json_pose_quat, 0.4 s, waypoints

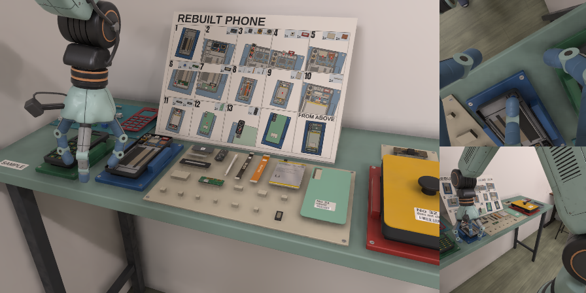R 381 127 49, -18 10 -98, 82 56 -10, 73, tips 0 -45 147, 39 22 146, -39 22 146. Camera -39 -345 397, 79 38 -48, 42 -91 -2
{"arm": {"position": [0.381, 0.127, 0.049], "rotation": [0.104, -0.467, -0.878, 0.000], "gripper": 0.073, "thumb": [0.000, -0.045, 0.147], "index": [0.039, 0.022, 0.146], "middle": [-0.039, 0.022, 0.146]}}

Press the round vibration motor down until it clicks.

{"arm": {"position": [0.380, 0.128, 0.037], "rotation": [0.105, -0.467, -0.878, 0.001], "gripper": 0.074, "thumb": [0.000, -0.044, 0.146], "index": [0.038, 0.022, 0.147], "middle": [-0.039, 0.022, 0.147]}}
